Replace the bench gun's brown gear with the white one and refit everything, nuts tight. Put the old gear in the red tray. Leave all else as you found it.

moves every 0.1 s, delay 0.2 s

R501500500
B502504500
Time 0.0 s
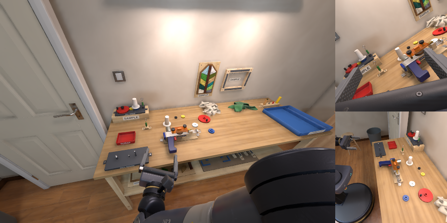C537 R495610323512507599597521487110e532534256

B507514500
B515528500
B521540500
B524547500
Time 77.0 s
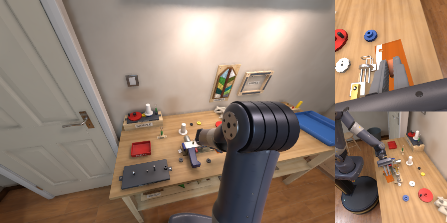C537 R590652355574562527534500406011e544545296

R502530499
R501520499500499500500
R500514500
R500510500
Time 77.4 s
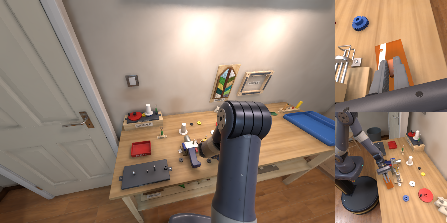C537 R592667354573561531539500408011e546553307

R500505499
R500501499
hold
hold
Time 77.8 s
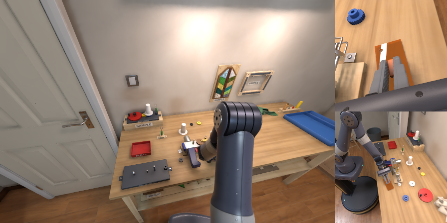C537 R592671354573561531539500408011e547555310

R500500500500500500511
hold
hold
R501499499
R501496499
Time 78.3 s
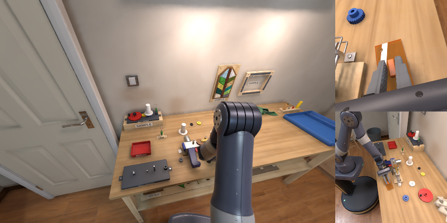C537 R592671354573561530539499408022e547555310

R500491499
R500481499500501500508
R499469500500502501500
R496460502500503501500
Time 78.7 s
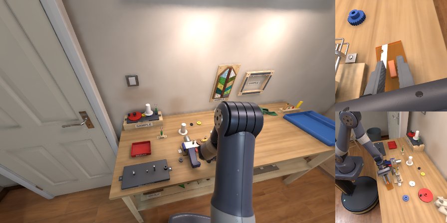C537 R592668354573561530539499408022e546552306

R491455504500505500500
R483458510500506500500
R473467517500507500500
R465480522500507500500
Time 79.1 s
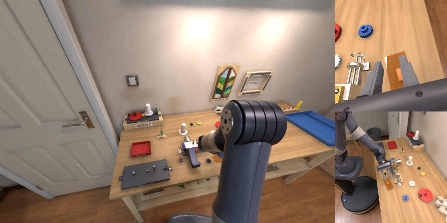C537 R589651356574561526533500406030e543544293

R461492525500506500500
R461500526500505500500
R464504523501504500500
R474506516501504500500
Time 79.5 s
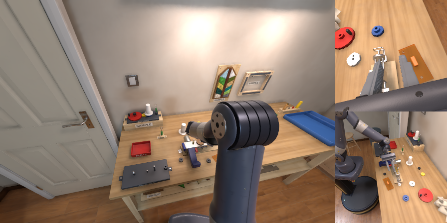C537 R574643366577561519524500403030e535547299

R486508509500503500500
R495507503500502500500
R500503500
hold
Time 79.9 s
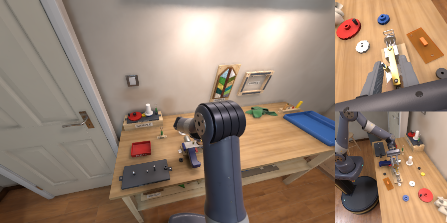C537 R564646373578561515519500402030e530552305

hold
R501502499500500500494
R501506499
R501511499
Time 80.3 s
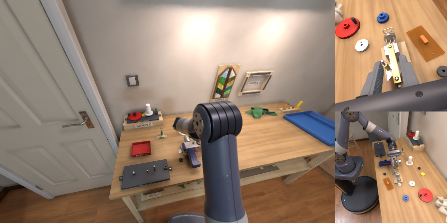C537 R564647373578561514518500402028e530552305

R501515499
R501513499501499500500
R500508499
R500503499
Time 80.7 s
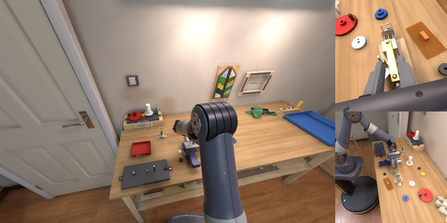C537 R564653373578561515519500402024e530555308

hold
hold
R501499499500500500476
hold
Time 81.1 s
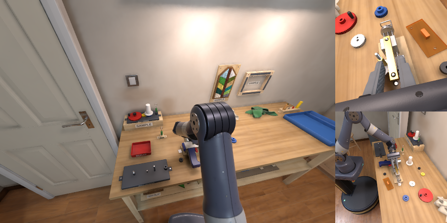C537 R564654373578561515519501402024e530555309

hold
hold
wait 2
R500494500
R501489499
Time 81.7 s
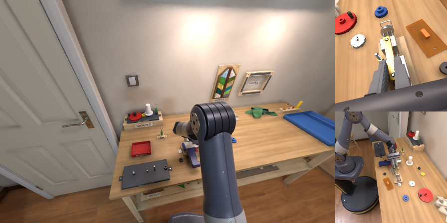C537 R564654372578561515519501402013e530555309

R503484497
R507481494
R518482486
R529486477
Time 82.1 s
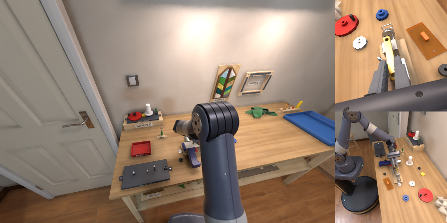C537 R565650372578561515519501402013e530553306

R537492471
R540496468
R541498468
R540500468
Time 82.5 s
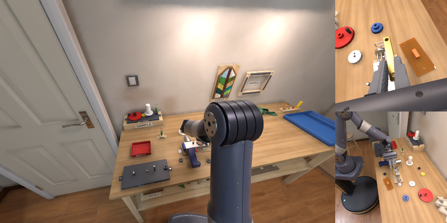C537 R578644362578561515519501402013e538545295

R540505469
R537512471
R530525476
R521537483
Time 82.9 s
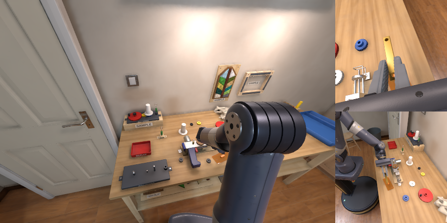C537 R595646348578561515519501402013e546542289

R513542490
R507541494
R502531498
R500521499
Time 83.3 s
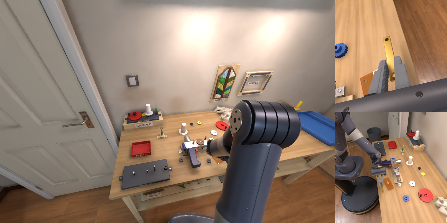C537 R603662341578561515519500402013e551550302

R500514499
R500510499
R500506499
hold
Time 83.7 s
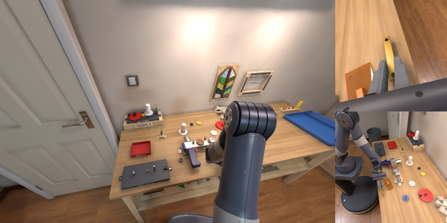C537 R604671341578561515519500402013e553555309

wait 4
R500499500
hold
hold
hold
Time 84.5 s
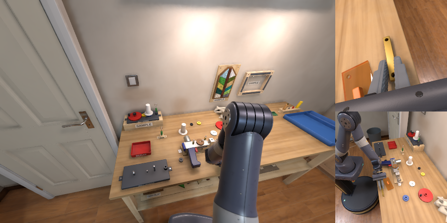C537 R604672341577561515519500402013e553555309

R500499499500500500511
hold
hold
R500500500
R500497500
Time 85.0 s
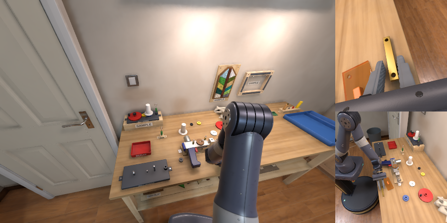C537 R604672341577561515519500402024e553555309

R500491499
R500480499500499500538
R499468500500498500500
R497458502500497500500
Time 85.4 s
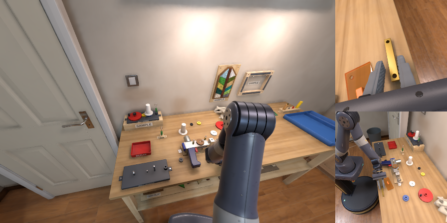C537 R603668341577561516520500402027e552552305

R493451504500496500500
R486453509500494500500
R476459516500493500500
R467471521500493499500
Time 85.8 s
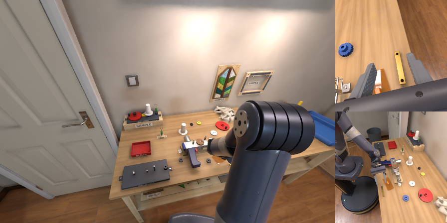C537 R600648344576561521526500403062e547541286

R460485526500493499500
R457495528500493500500
R456499529500494500500
R456501528500495499500
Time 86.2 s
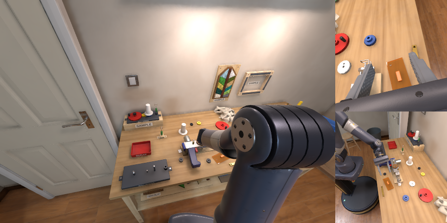C537 R583640355574561529536500407062e541540283

R456502528501495499500
R459506526501494499500
R465513522500494500500
R475517515500495500500
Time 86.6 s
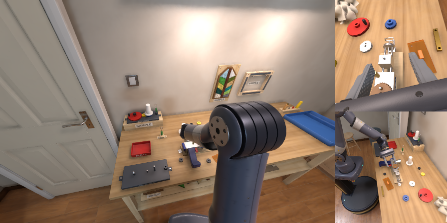C537 R564641367573559535544500410062e533544291

R489516507501497500500
R498511502
R501504500500499500500
hold
